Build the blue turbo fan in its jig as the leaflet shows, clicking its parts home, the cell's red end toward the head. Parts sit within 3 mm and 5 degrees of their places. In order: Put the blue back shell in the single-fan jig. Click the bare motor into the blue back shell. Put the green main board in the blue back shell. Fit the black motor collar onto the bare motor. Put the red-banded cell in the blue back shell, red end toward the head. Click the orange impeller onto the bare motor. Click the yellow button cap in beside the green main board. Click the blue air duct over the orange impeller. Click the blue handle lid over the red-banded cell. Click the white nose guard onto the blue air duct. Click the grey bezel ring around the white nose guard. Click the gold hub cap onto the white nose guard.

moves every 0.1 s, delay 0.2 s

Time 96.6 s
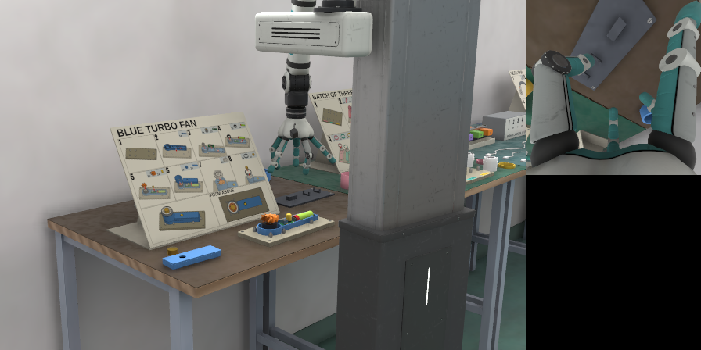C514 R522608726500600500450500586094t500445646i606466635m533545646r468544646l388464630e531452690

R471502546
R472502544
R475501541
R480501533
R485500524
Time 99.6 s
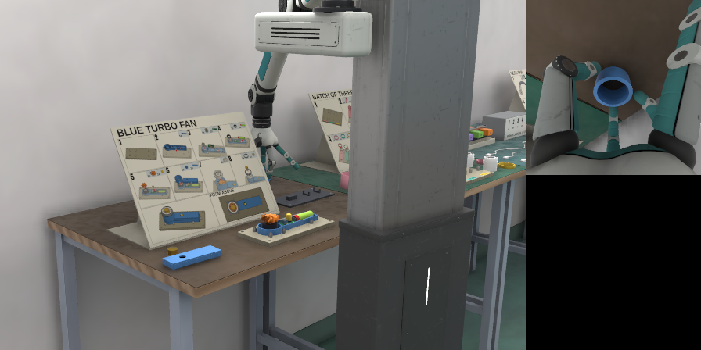C514 R500622759500600500450500586068t500459646i613464629m525534646r475534646l388464630e525491687

Rt500505500m498496500r503496500
Rt500505500m498496500r503496500
Rt500505500m498496500r503496500
Rt500499500m497497500r499500500
Rt500506498i499500500m497497499r503496498
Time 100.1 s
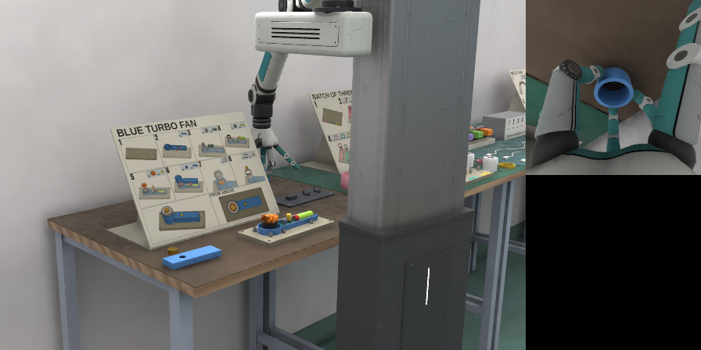C514 R500622759500600500450500586056t500465647i613464629m522529647r479529647l388464630e526491687

Rt500517493i497501503m492490495r508488494l504501504
Rt500526487i494502505m488483491r514481490l506502505
Rt500527486i494502505m487481490r515480489l506502505
Ri494502505l506502505
Rt500525487i494502505l506502505
Ri494502505r514479489l506502505
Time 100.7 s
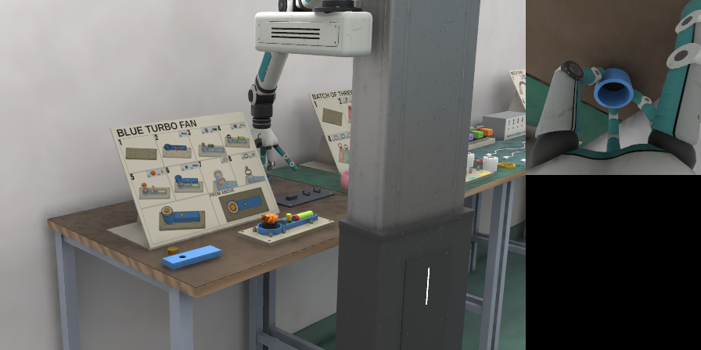C514 R500622759500600500450500586052t500468646i607466634m521528646r480529646l394466635e526491687

Ri494502504l506502504
Ri495501503l503501502
R501497499
R501488499i495501503m486481490l503501502
R502479498
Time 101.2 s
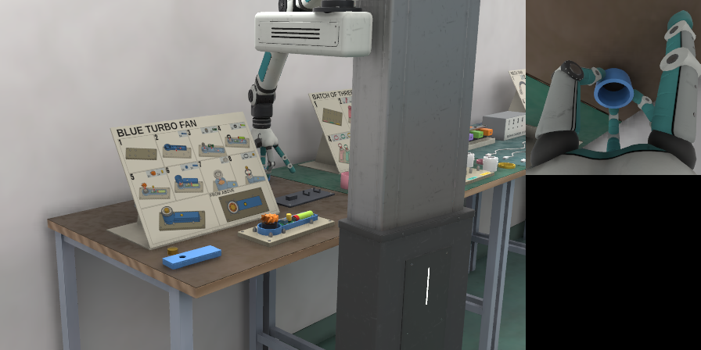C514 R500622759500600500450500586052t500468646i599468640m521528646r480529646l401468640e525490687

R507475489
R513475478
R520478468
R525484460
R528487455
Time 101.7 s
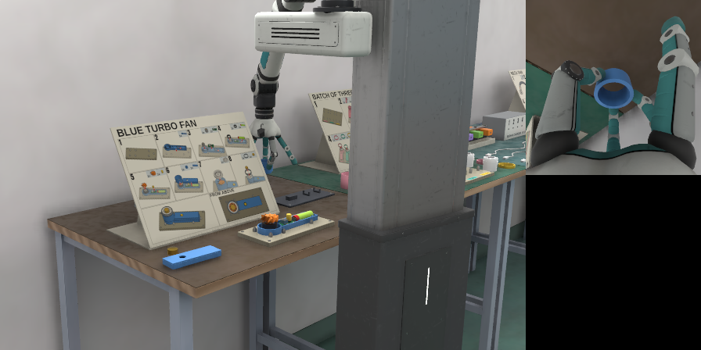C514 R504611753500600501450499586052t500468646i595469643m520528646r480529646l404469642e526468690

R529488453
R530488453
R530488453
R529489453
R528489453
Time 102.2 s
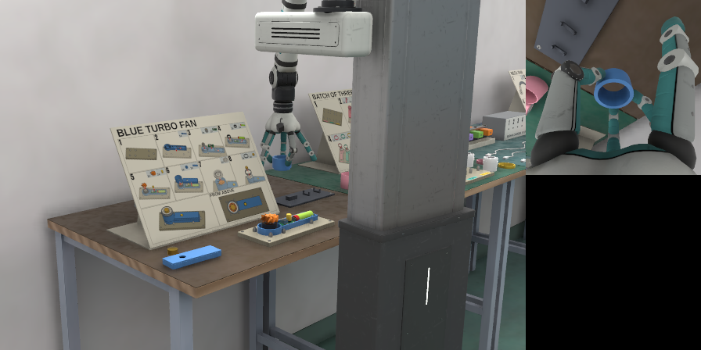C514 R519604729500600501450499586052t500468646i594469643m520528646r480529646l404469642e532446688

R525490452
R521491450
R510495447t500524488i499501501r513479490
R497500446
R487502447
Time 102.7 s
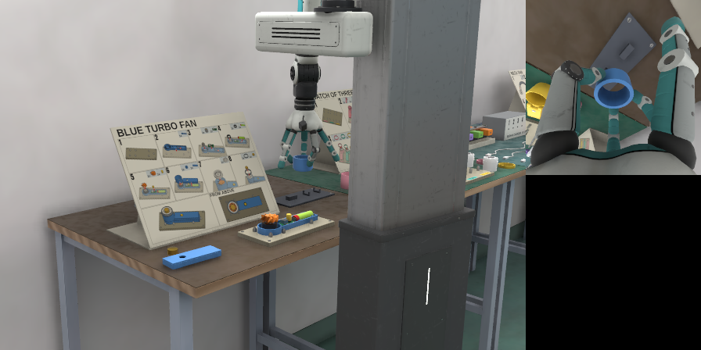C514 R532599703500600501450499586052t500468646i594469643m520528646r480529646l404469642e536435685

R483502447i501500499
R482501447
R482501447
R482501448i498500501
R482501448
